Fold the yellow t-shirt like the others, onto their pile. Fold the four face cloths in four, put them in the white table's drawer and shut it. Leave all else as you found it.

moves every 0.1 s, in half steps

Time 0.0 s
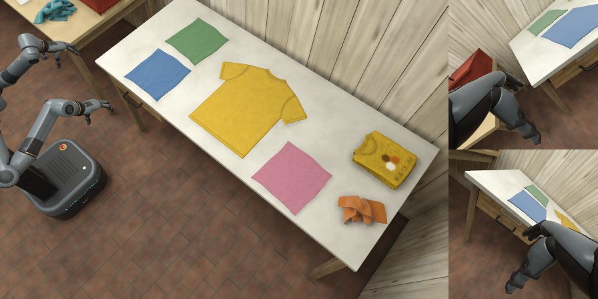C564 R332838466500600500565501576096t517487622i529606624m506607625r482607621e270801370 L279832548501600500435500424096t517513622i529394623m506393625r482393621e190832508

hold
E490498
E465495
E431490
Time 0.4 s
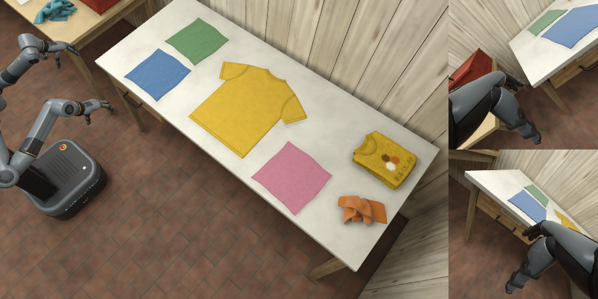C564 R332838466500600500565501576096t517487622i529606624m506607625r482607621e270801370 L279832548501600500435500424096t517513622i529394623m506393625r482393621e190832508

E401485
E386483
E390483
E414487
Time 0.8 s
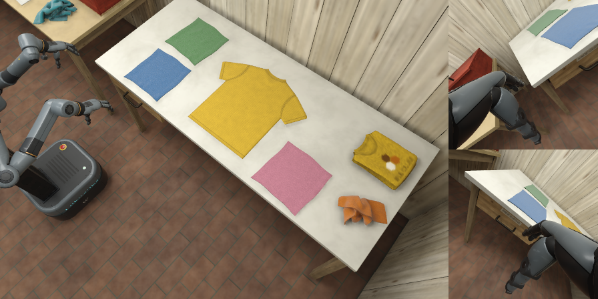C564 R332838466500600500565501576096t517487622i529606624m506607625r482607621e270801370 L279832548501600500435500424096t517513622i529394623m506393625r482393621e190832508

E448492
hold
hold
hold
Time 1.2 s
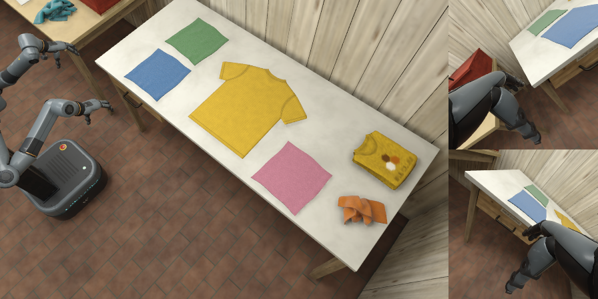C564 R332838466500600500565501576096t517487622i529606624m506607625r482607621e270801370 L279832548501600500435500424096t517513622i529394623m506393625r482393621e190832508

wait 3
E503501
E519502
E547505
E581508
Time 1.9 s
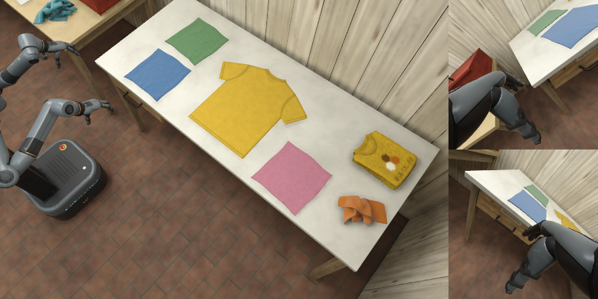C564 R332838466500600500565501576096t517487622i529606624m506607625r482607621e270801370 L279832548501600500435500424096t517513622i529394623m506393625r482393621e190832508

E612512
E635514
E648515
E651515
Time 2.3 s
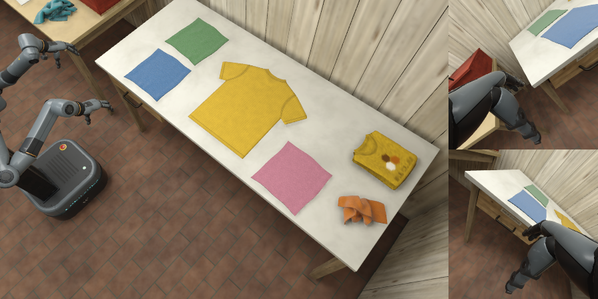C564 R332838466500600500565501576096t517487622i529606624m506607625r482607621e270801370 L279832548501600500435500424096t517513622i529394623m506393625r482393621e190832508

E642515
E622513
E592510
E557506
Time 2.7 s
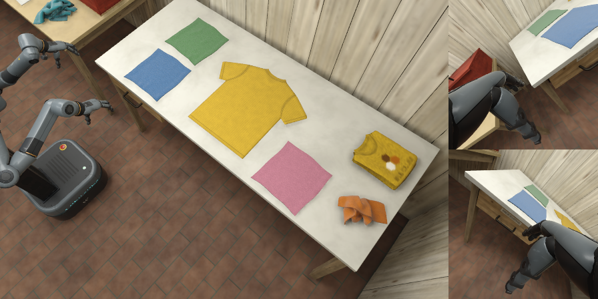C564 R332838466500600500565501576096t517487622i529606624m506607625r482607621e270801370 L279832548501600500435500424096t517513622i529394623m506393625r482393621e190832508

hold
hold
hold
hold
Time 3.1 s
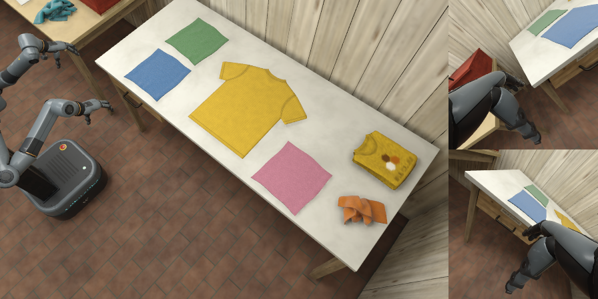C564 R332838466500600500565501576096t517487622i529606624m506607625r482607621e270801370 L279832548501600500435500424096t517513622i529394623m506393625r482393621e190832508

hold
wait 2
B500500497
B501500490
B502500481
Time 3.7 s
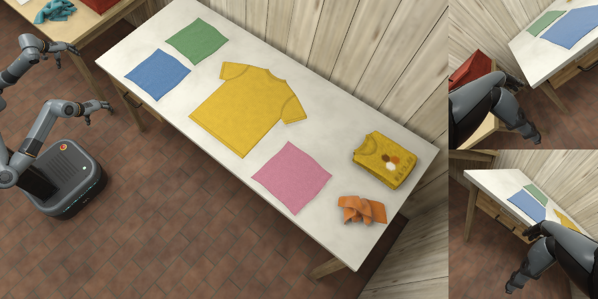C564 R332838464500600500566501575096t517487622i529606624m506607625r482607621e270801370 L281832547501600500433500425096t517513622i529394623m506393625r482393621e191832509

B503500472
R501500499 L501500499 B504500464
R500500497e504488493 B504500457
Re506484492 L501500499 B505500451
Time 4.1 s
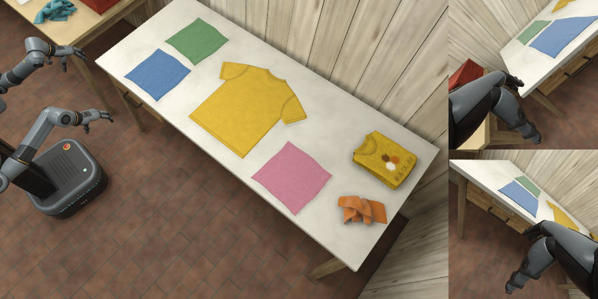C564 R333838450499600500574501567096t517487622i529606623m506607625r482607621e262800364 L292832538501600500426500433096t517513622i529394623m506393625r482393621e197832510

B505500445
Re502490494 B506500439
B507500433
R500500497e502490494 B507499428
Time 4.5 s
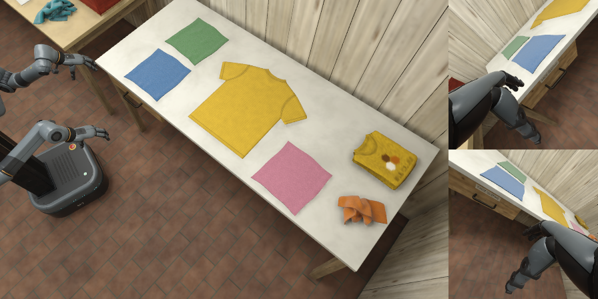C564 R332838428499600500585501552096t517487622i529606623m506607625r482607621e248797355 L308832522501600500414500448096t517513622i529394623m506393625r482393621e209831512

Re502490494 L501500498 B507499425
B508499421
B509499418
B509499416
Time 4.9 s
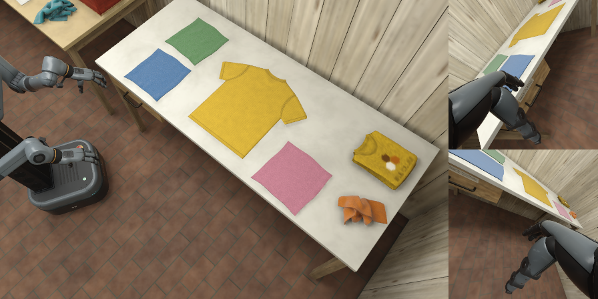C564 R325838400499600500595501531096t517487622i529606623m506607625r482607621e226796349 L324832497501600500405500470096t517513622i529394623m506393625r482393621e225831511

Re501494496 B508499415
B508499415
B508499415
B509499417
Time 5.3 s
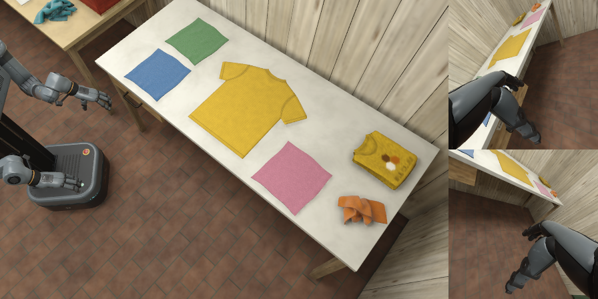C564 R310838373499600500600501506096t517487622i529606623m506607625r482607621e202795348 L333832467500600499400500495096t517513622i529394623m506393625r482393621e241831506

B508499420
B508499423
B507499425
B507499430
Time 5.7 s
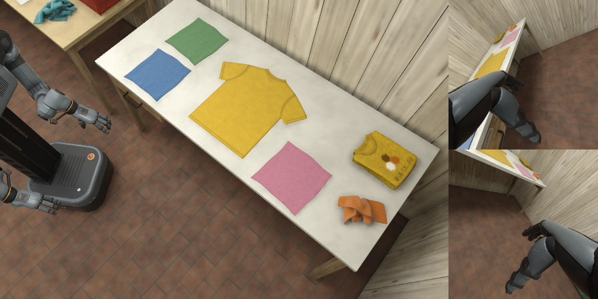C564 R293838355499600500599501486096t517487622i529606623m506607625r482607621e179795353 L336832442500600499401500515096t517513622i529394623m506393625r482393621e255831497

B506499435
Re501510506 L500500502 B506499440
B505499446
B505499452
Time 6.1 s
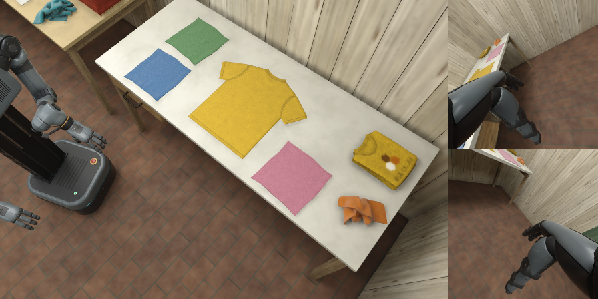C564 R273838340499600500594501466096t517487622i529606623m506607625r482607621e163797362 L333832418500600499406500535096t517513622i529394623m506393625r482393621e264832489

R503500501e504510505 B504499460
Re505514507 B503500467
L501500502 B502500475
Re502510505 B502500483
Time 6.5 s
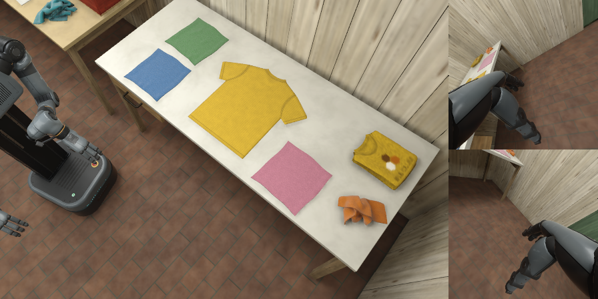C564 R264838335500600500590501457096t517487622i529606623m506607625r482607621e156798368 L330832407500600499410500543096t517513622i529394623m506393625r482393621e268832483

R501498502e507518510 L502500504 B501500490
B501500497
B505500500
B512500500
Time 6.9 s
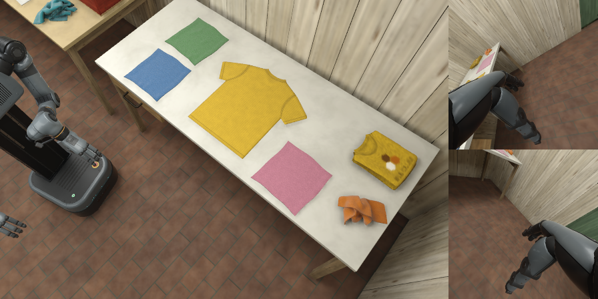C564 R264837334500600500590500456096t517487622i529606623m506607625r482607621e156801370 L330831406500600499410501544096t517513622i529394623m506393625r482393621e270832482

B519500501
B525500502
B531500503
B537500503
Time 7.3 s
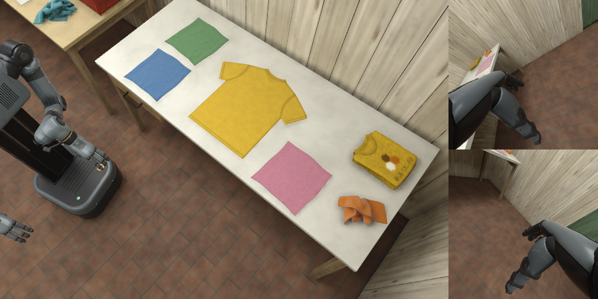C564 R274838329500600500590500456096t517487622i529606623m506607625r482607621e165801366 L341832400500600499410501544096t517513622i529394623m506393625r482393621e279832477

B543500503
L502500499 B548500502
B552500502
B557500502
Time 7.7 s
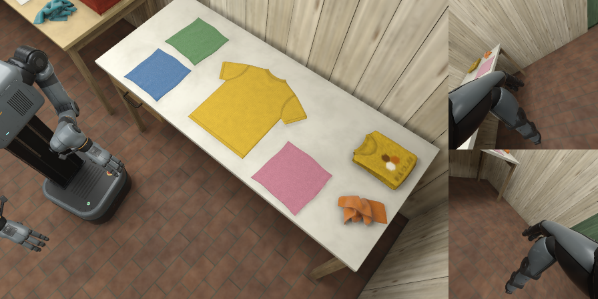C564 R294838320500600500590500456096t517487622i529606623m506607625r482607621e183801356 L360832391500600499410500544096t517513622i529394623m506393625r482393621e297832468

B562500501
B565500501
B567500501
B570500501
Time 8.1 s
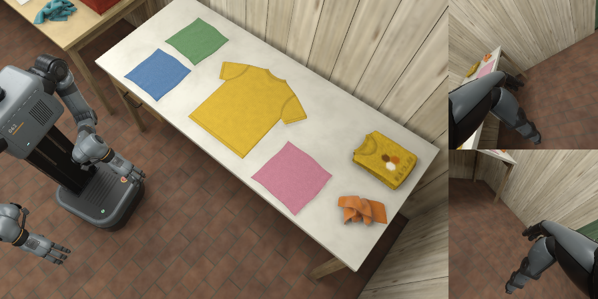C564 R319838307500600500590501457096t517487622i529606623m506607625r482607621e209801344 L386832378500600499410500544096t517513622i529394623m506393625r482393621e322832456

B571500501
B574500501
B573500501
B574500501
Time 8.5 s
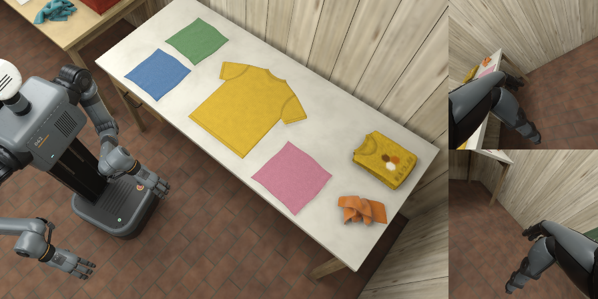C564 R348838293500600500590501457096t517487622i529606623m506607625r482607621e237801330 L414832365500600499410500544096t517513622i529394623m506393625r482393621e350832442

B574500501
B573500501
B570500501
B567500501
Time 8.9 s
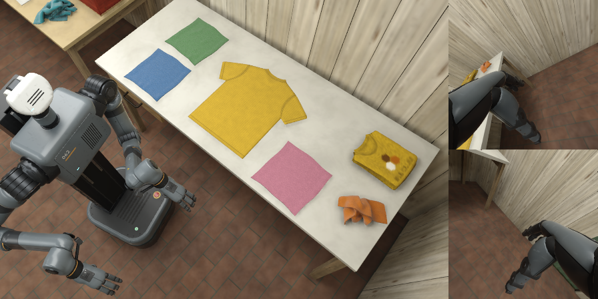C564 R376838280499600500590501457096t517487622i529606623m506607625r482607621e265801316 L442832351500600499410500544096t517513622i529394623m506393625r482393621e378832429

B565500501
B561500500
B557500500
B552500500
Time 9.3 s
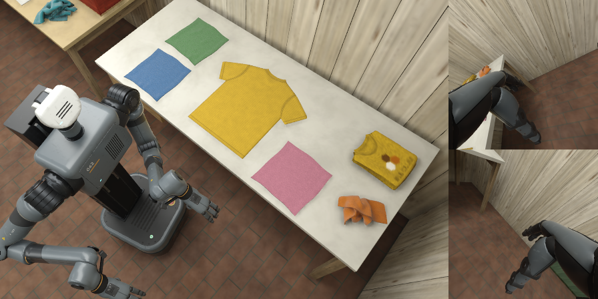C564 R400838268499600500590501457096t517487622i529606623m506607625r482607621e289801304 L466832340500600499410500544096t517513622i529394623m506393625r482393621e402832417

B548500501
B542500500
B536500500
B530500500
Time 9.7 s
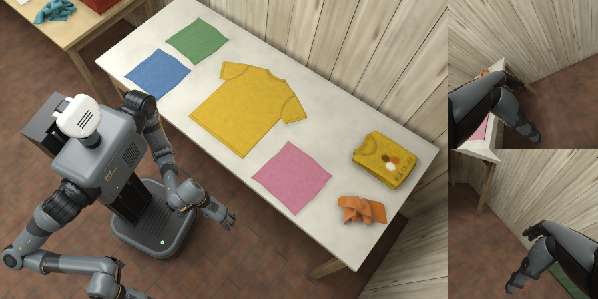C564 R415838261499600500590501457096t517487622i529606623m506607625r482607621e306801296 L481832333500600499410500543096t517513622i529394623m506393625r482393621e418832409

B524500500
B518500500
B512500500
hold
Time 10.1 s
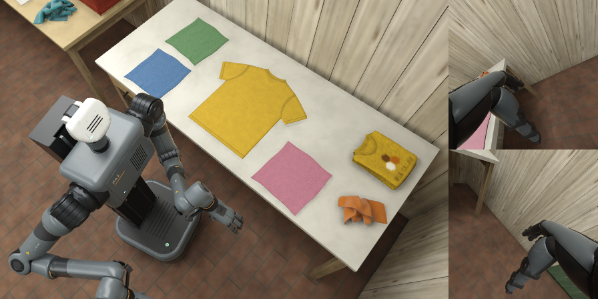C564 R422838258499600500590501457096t517487622i529606623m506607625r482607621e314801292 L488832330500600499410500543096t517513622i529394623m506393625r482393621e426832406

B502500503
B502500509
B505500518
B507501527
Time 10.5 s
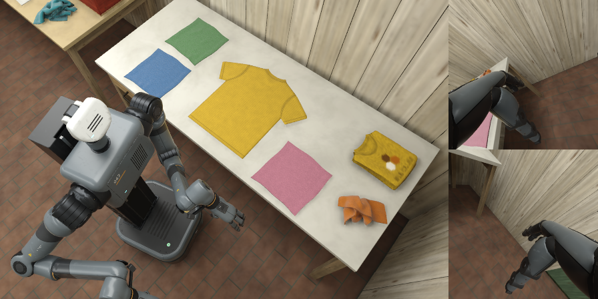C564 R427838259500600500592500461096t517487622i529606623m506607625r482607621e317801290 L490831333500600499408501540096t517513622i529394623m506393625r482393621e426832406

R504502500 B510501536
R504500500 B512501543
L501500502 B514501549
R501500502 L501500502 B515501555
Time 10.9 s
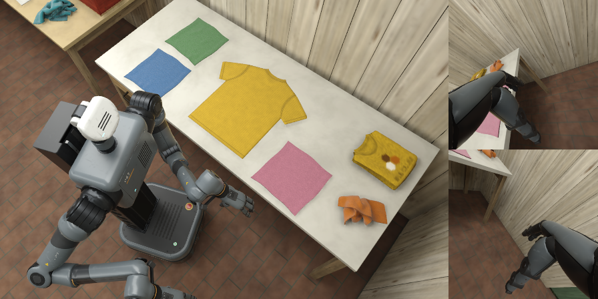C564 R448838265500600500596500473096t517487622i529606623m506607625r482607621e333801281 L501832347500600499404500527096t517513622i529394623m506393625r482393621e427832410

B516501561
R502500501 L501500502 B518501567
B520502572
B521502576
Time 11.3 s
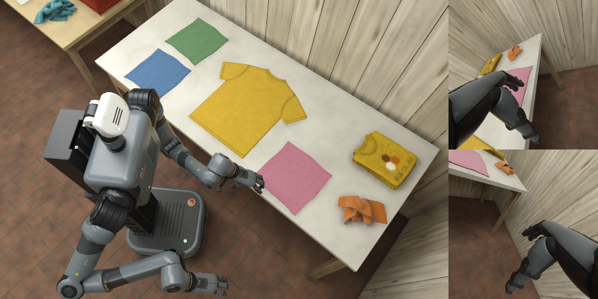C564 R478838279500600500600500494096t517487622i529606623m506607625r482607621e361801272 L512832370500600499400500507096t517513622i529394623m506393625r482393621e428832417

B522502578
L500500502 B522502580
B523502582
B523502583
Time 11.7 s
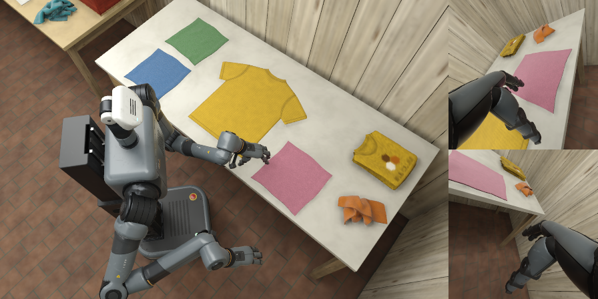C564 R509838304499600500598501518096t517487622i529606623m506607625r482607621e397801268 L520832401500600500402500483096t517513622i529394623m506393625r482393621e426832425

L500500502 B523502583
R500500502 B522502582
B522502581
B522502578
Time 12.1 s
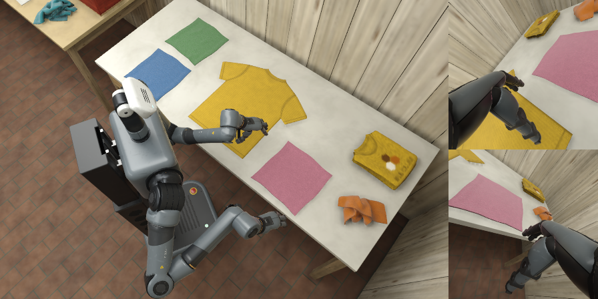C564 R533838336499600500591501542096t517487622i529606623m506607625r482607621e433801274 L520832433501600500409500459096t517513622i529394623m506393625r482393621e423832433

B521502575
B520502572
B519502568
B517502562
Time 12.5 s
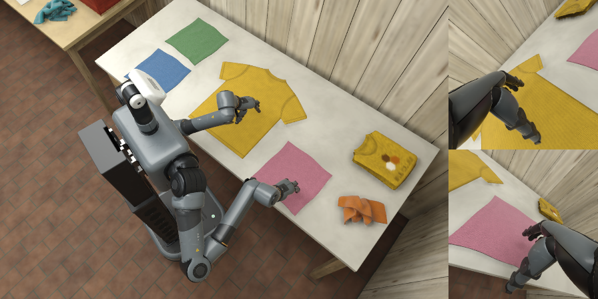C564 R547838368499600500580501560096t517487622i529606623m506607625r482607621e464801286 L513832459501600500420500440096t517513622i529394623m506393625r482393621e418832439

R498498499 B516502556
L500498497 B514502550
B512501543
B510501536
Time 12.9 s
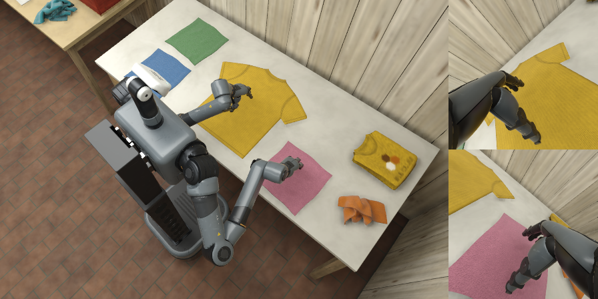C564 R553838390499600500570501571096t517487622i529606623m506607625r482607621e483801298 L506832476501600500429500429096t517513622i529394623m506393625r482393621e415832443

B508501530
R500500497 B506501523
B504501515
R499500496 L501500499
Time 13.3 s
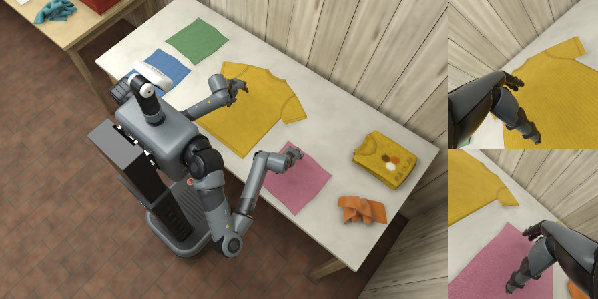C564 R554838399500600500566501575096t517487622i529606623m506607625r482607621e491801305 L503832482501600500433500425096t517513622i529394623m506393625r482393621e413832444

hold
L500498497
hold
hold
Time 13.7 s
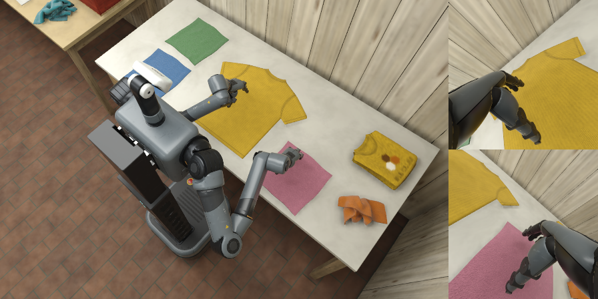C564 R554838399500600500566501575096t517487622i529606623m506607625r482607621e491801305 L503832482501600500434500425096t517513622i529394623m506393625r482393621e413832444

hold
R502498517500494500500t500502500i500499500r500498500 L496498514500506500500t500498500i500501500r500502500e493500525 B500500500
R504494534500488500500t500508502i500495501m500497500r500495500 L493496528500514500500t500492502i500505501m500503500r500505500e483500550
R507492547500486500500t500504501i500496501m500495500 L492494539500518500500t500496501i500504501m500505500e478496562
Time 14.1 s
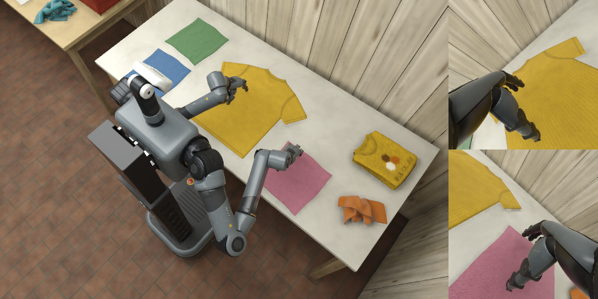C564 R554837404500600500562501579096t517492623i529603624m506606625r482603621e495801306 L502831486501600500429500430096t517508623i529397624m506395625r482397621e411832449

R507492553500484500500t500505501i499495501m500498500r500498500 L492496542500520500500t500495501i499505501m500502500r500502500e478494562
R505492554500482500500m500495500r500496500 L490494543500522500500m500505500r500504500e475490565
R502492554501480499500t500506501i500497501m500499500r501494500 L489494545500522500500t500494501i500503501m500501500r501506500e472486565
R497490556501480499500t500518502i499491502m500495501 L490494546500524500500t500482502i499509502m500505501e472484562
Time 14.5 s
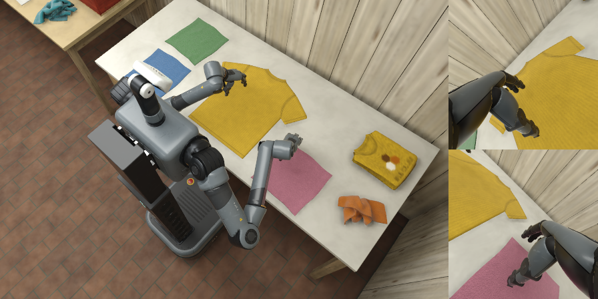C564 R555836415500600500550500587087t517497624i528599625m506601625r483598621e506801312 L500830495500600500418500443087t517503624i528401625m506399625r483402621e406830463

R489492557501478499500t500504500i500496500m500496500 L487496549499526501500t500496500i500504500m500504500e476484551
R478494554501476501500t500501499i500498499m500491500r500495500 L487498552499526501500t500499499i500502499m500509500r500505500
R472496549501476501500t500497499i500499499m500489500 L487498552500528500500t500503499i500501499m500506500
R460498546500476500500t500502499i500498499m500495500r500495500 L487498552499528499500t500498499i500502499m500505500r500505500
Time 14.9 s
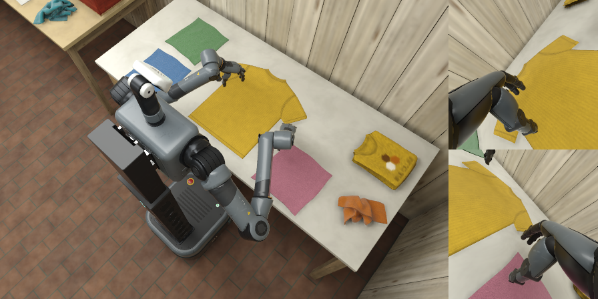C564 R551835425500600500537500593076t517501624i528594625m506593625r483593621e515801318 L498830505499600500409499458076t517498624i528406625m506406625r483407621e402826472

R449498545501474499500t500504500i499494500m500495500r500495500 L486500553499526499500t500496500i499506500m500505500r500505500
R441498547501472499500t500504500i500496500m500495500r500495500 L484502554500526500500t500496500i500504500r500505500
R436500551500470500500t500505500i500495500r500495500 L483504556500526500500t500495500i500505500m500505500r500505500
R432500555501470501500i500496500m500495500r500495500 L481504557500528500500i500504500m500505500r500505500
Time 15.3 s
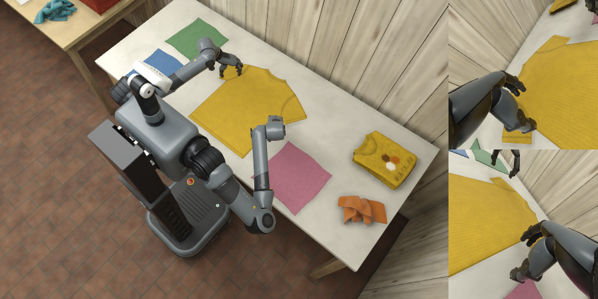C564 R537834437501600500514500599064t517507624i527588625m506586625r484587621e521802325 L494830518499600500402499480064t517493624i527412625m506412625r484413621e399823479

R426500558501470501500t500504500i499494500m500495500r500495500 L481506557500528500500t500494500i499506500m500507500r500505500
R421500559501470501500t500504500m500495500r500495500 L483508556500528500500r500505500
R419498559500470500500t500507500i499494500m500495500r500495500 L484508554500528500500t500494500i499506500m500505500r500505500
R419500559500468500500t500504500m500495500r500495500e517526570 L484508551500530500500t500497500m500505500r500505500
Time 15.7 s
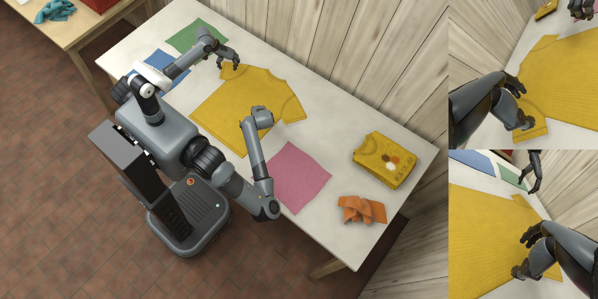C564 R520834449501600500491501600052t517513624i527581625m506580625r484581621e527805337 L490832530499600500400499502052t517487624i527419625m506419625r484419621e398818487

R420500558501468501500t500506500i499493500m500494500r500495500 L486508547499530499500t500495500i499507500m500505500r500505500
R419500556501468501500m500494500r500495500 L489510542499530499500m500505500r500505500
R423498552501470501500t500506500i499495500m500494500r500495500 L491510538501528499500t500494500i499505500m500506500r500505500
R425500548501472501500i499494500m500495500r500495500 L492510534501526499500t500496500i499506500m500506500r500505500
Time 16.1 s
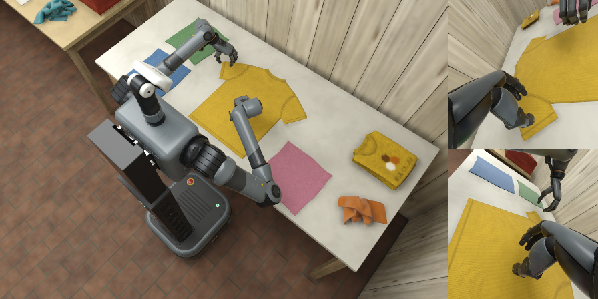C564 R503834461500600500468500595040t517518624i526575625m506573625r485575621e530810353 L488834539500600500403500524040t517482624i526425625m506425625r485425621e400812493

R425502542500474500500t500504500r500495500 L495510531500524500500t500496500m500505500r500505500
R426504537500476500500t500504500 L497512527500522500500t499496500
R426508531501478501500t500505499i500496499m500498499 L497516524500520500500t500495499i500504499m500502499
R425514524501478501500t499501500i500499500m500500499 L499518523500518500500t500489498i499507499m500504499
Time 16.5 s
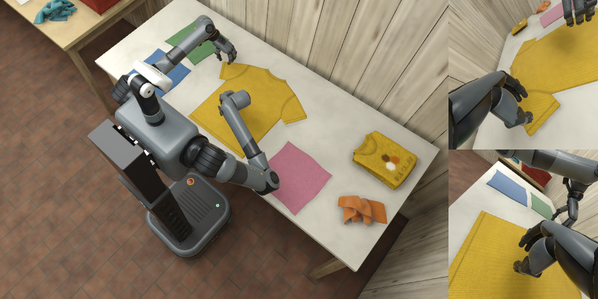C564 R487836469500600500451500587030t517523623i526570625m506570624r485571621e529813366 L488837545500600500408500539030t517477623i526431625m506430624r485429621e404807497

R425518518500480500500t499501500 L497518521501518501500t500499500i500501500m500501500
R426518513500480500500m500501500 L499518520501518501500i500498500m500499500
R426520510501480501500 L499520517500516500500
R429522507501482501500 L499520514500516500500m500499500
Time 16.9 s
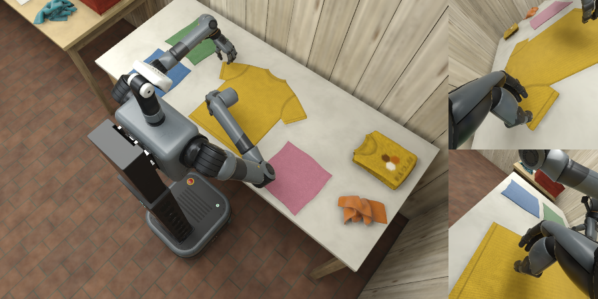C564 R473840471500600500440500580031t516523624i526570625m506571624r485571621e526815375 L487841548500600500413500549029t517476623i526431624m506430624r485429621e408803500

R432522504500484500500 L499520514500516500500
R435520502500484500500 L502516511500514500500
R439522501501486501500 L501518507500512500500
R443520499501486501500 L501518507500512500500
